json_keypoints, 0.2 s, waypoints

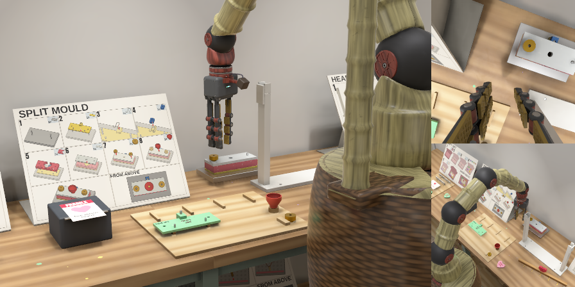R 684 -26 146, 0 0 -100, 26 -96 0, 39. Camera -741 958 604, 80 -54 -26, -56 -83 -1
{"arm": {"points": [683.7, -25.4, 266.0, 676.0, 2.6, 145.9, 691.5, -54.0, 146.1]}}

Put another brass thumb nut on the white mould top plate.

{"arm": {"points": [626.9, -20.2, 264.9, 614.6, 7.0, 145.0, 637.0, -47.3, 144.8]}}
